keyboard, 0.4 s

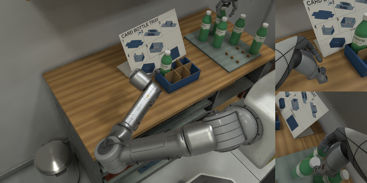R 528 859 1364, -1 100 0, -95 -1 30, 46, tips 13 19 134, 26 82 136, 6 82 135, -11 44 71. L 45 974 906, 36 91 23, 53 0 -84, 6, tips 17 -35 122, 18 -66 123, 7 -47 80, -11 -43 71. Base. Camera 1115, 1 75 66, 100 -1 0

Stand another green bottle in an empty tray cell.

R> d2 f1 w1
